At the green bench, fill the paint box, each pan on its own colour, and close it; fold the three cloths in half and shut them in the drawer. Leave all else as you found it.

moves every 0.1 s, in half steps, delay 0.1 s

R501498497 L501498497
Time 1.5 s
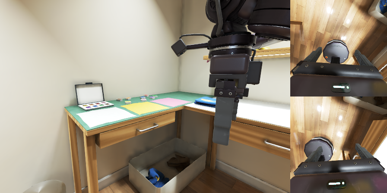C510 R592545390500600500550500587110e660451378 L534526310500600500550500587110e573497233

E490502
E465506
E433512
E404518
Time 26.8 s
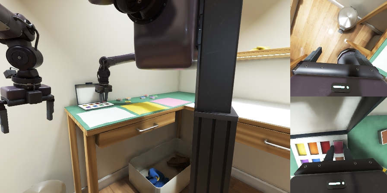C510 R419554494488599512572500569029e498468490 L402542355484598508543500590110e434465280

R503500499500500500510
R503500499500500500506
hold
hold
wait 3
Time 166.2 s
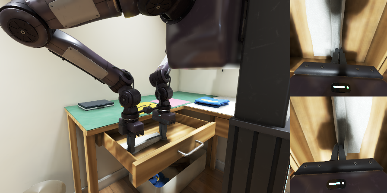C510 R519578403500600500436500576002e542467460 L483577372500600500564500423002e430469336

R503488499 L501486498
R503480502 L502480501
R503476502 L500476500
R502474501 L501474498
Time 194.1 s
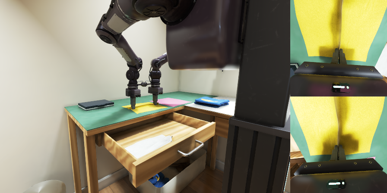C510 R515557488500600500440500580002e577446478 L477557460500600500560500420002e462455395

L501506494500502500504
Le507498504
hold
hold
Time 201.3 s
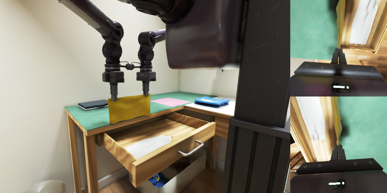C510 R498532429500600500436500577002e554433468 L462532398500600500564499423002e430434339

R505554491 L505552491e495524509
R505550496 L508550495502500501500e497524512
R507544497 L506544494e498522511
R508536495 L505536496
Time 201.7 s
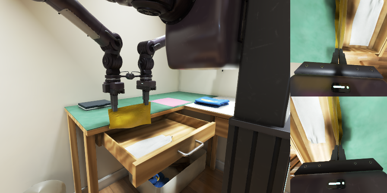C510 R498543427500600500436500577002e550440467 L462543396500600500564500423002e429440340

R507530497 L504530498
R504522498 L504522498
R504516498 L504514498
R508510495 L507510493
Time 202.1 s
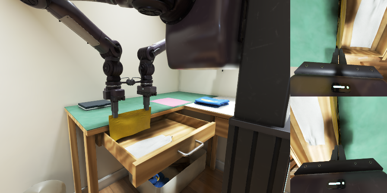C510 R499550426500600500436500577002e549444467 L463550396500600500564500423002e429443341

R511508490 L511508490
R515512483 L514512485
R519516481 L519516481
R520518479 L520518479
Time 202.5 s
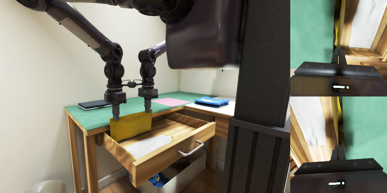C510 R501553424500600500436500577002e549446467 L465553393500600500564500423002e429445341

R520518479 L520516479
R519518481 L518518478
R519520481 L517520480
R518522483 L518520483e497528493
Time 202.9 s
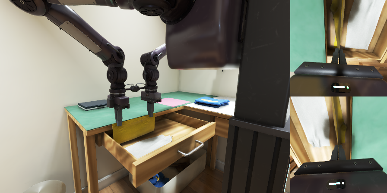C510 R505557419500600500436500577002e548450466 L469557389500600500564500423002e428448341

R516522482 L518520483
R516520482e491510495 L516522482
R518522483 L516522482
R517522484 L515522483
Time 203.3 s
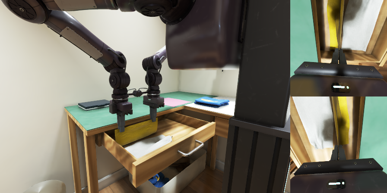C510 R508562415500600500436500577002e546453465 L472562385500600500564500423002e428453339

R517522484 L517522484
R515524483 L517522484e504526498
R514524485 L515524483e503534488
R514524485 L512526484
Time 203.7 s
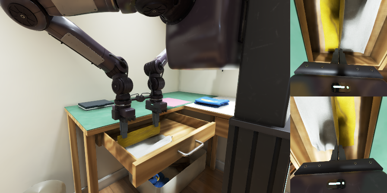C510 R511567412500600500436500577002e545457464 L475567381500600500564500423002e428458339

R514526485 L513526487
R513526487 L513524487
R512526489 L512524489
R510522492 L510520492
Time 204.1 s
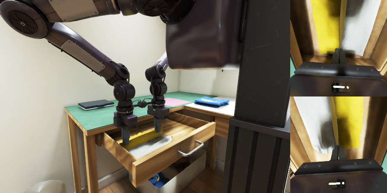C510 R514573409500600500436500577002e543462463 L478573378500600500564500423002e429463338

R509516494 L508516491
L505508496
hold
hold
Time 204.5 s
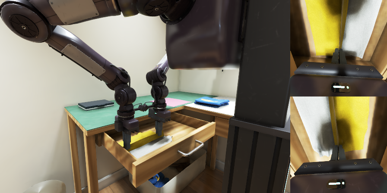C510 R515576408500600500436500577002e543465462 L479576377500600500564500423002e429465338

R503500499
hold
L504498500
L503498502
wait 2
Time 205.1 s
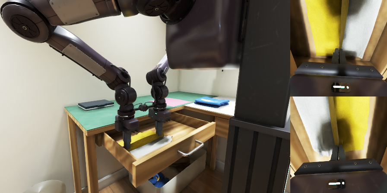C510 R515576408500600500436500577002e543465462 L479576377500600500564500423002e429465339

hold
R503498499500500500534 L503498499500500500534
hold
hold
R502500501
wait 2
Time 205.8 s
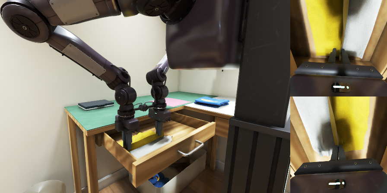C510 R515576408500600500436500577002e543465462 L479576377500600500564500423023e429465339

hold
hold
hold
hold
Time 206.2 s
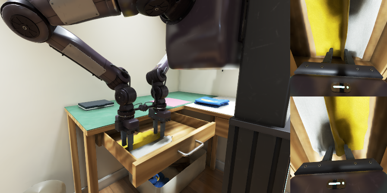C510 R515576408500600500436500577036e543465462 L479576377500600500564500423036e429465339

L503500499
hold
R505498496 L504498498
R507498493 L508498495
R508500491 L510498492e500510488
R508500491 L510500492e502516485
R508500491 L508500491e502510489
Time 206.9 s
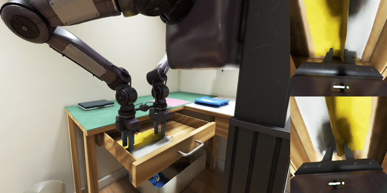C510 R516576407500600500436500577036e543465461 L480576376500600500564500423036e430466337

R510498492 L508498491e500504493
R508498495
L504498498
hold
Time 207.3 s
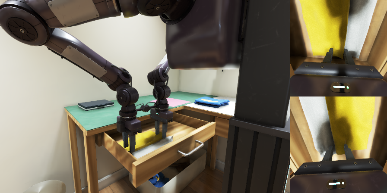C510 R517576405500600500436500577036e543466461 L481576375500600500564500423036e430468336

L503500499
hold
hold
R503500499
R504500500
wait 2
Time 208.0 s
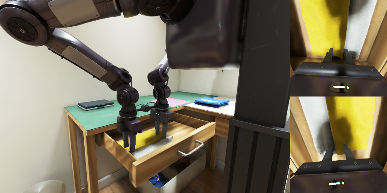C510 R517576405500600500436500577036e543466461 L481576375500600500564500423036e430468336

hold
R504492498 L504492498
R507484497 L505482496
R507476497 L507474497
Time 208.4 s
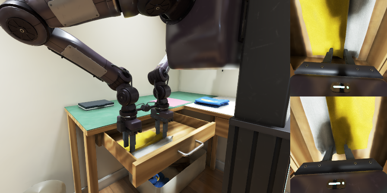C510 R517575405500600500436500577036e543466461 L481575374500600500564500423036e430468335

R507470500 L507468500
R505460508e505468510 L503460507
R503454514e509462512 L502454513
R500448523e517458518 L501448524
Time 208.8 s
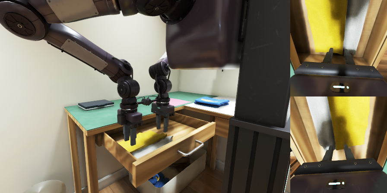C510 R518568406500600500436500577036e544461463 L482567375500600500564500423036e429465335

R498444534 L501444533
R497448547 L498448548
R498458560 L496456559
R497464566 L496464568
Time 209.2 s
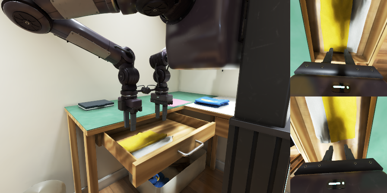C510 R517556415500600500436500577036e550451468 L481556384500600500564500423036e429459340

R496468571 L495468572e509472557
R495468572 L498468572e511460561
R495468572 L496468571e514462558
R497470569 L496470568e515474547
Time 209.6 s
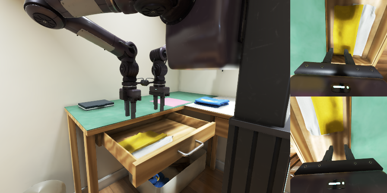C510 R516549431500600500436500577036e561444473 L480549400500600500564500423036e431453352

R499472563 L496472563e514482539
R496474556 L499474556e516484538
R496478549 L498476548e517474537
R499482539 L496482540e518470532
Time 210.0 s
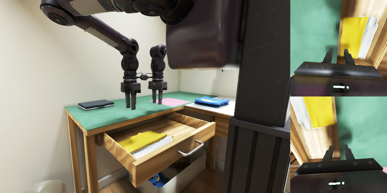C510 R515543444500600500436500577036e570439476 L479543414500600500564500423036e434448361

R499486532 L496486533e512480522
R498488522 L498488522e508494514
R498490515 L500490514e505494510
R500494507 L500496507
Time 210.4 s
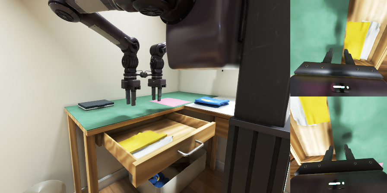C510 R514541451500600500436500577036e574436476 L478540421500600500564500423036e437443366

hold
hold
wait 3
R499500497 L499498497
hold
